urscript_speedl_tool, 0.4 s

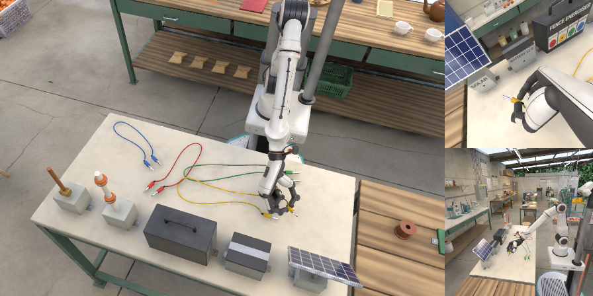R 274 1055 538, 60 63 -49, -78 33 -53, 0, tips 25 52 154, 26 80 156, 9 64 89, -14 61 79, -31 59 72. Base. Camera 1985, 2 79 61, 100 -3 0

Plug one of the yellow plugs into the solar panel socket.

speedl(in_tool([0.081, -0.015, 0.083, -0.47, 0.12, 0.49]), a=5)
rq_move(255)
set_thumb([0.000, 0.000, 0.000])
set_index([0.000, 0.000, 0.000])
set_middle([0.000, 0.000, 0.000])
set_ring([0.000, 0.000, 0.000])
set_little([0.000, 0.000, 0.000])
set_base([0.000, 0.000, 0.000])
